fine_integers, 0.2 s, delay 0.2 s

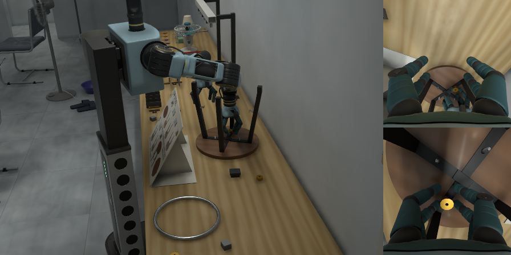R 448 -41 47, -1 -9 -100, -100 10 0, 20, tips 19 -18 131, 19 19 131, -19 20 131, -19 -21 131. L 394 148 145, 0 0 -100, 100 9 0, 70, tips 18 43 131, 19 -43 131, -19 -43 131, -19 43 131. Base. Camera -382 -1700 1025, 32 83 -46, 92 -38 -5
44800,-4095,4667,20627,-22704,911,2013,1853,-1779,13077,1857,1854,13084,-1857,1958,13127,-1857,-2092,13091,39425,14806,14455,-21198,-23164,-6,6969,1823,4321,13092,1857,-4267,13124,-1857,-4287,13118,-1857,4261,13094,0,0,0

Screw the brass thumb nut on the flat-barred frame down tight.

44554,-4053,4687,18839,-24170,944,499,1853,-1018,12766,1857,583,12627,-1857,551,12599,-1857,-688,12605,39433,14807,14448,-21188,-23154,-26,7012,1825,4337,13092,1857,-4261,13109,-1857,-4320,13117,-1857,4259,13079,-10,-10,-2
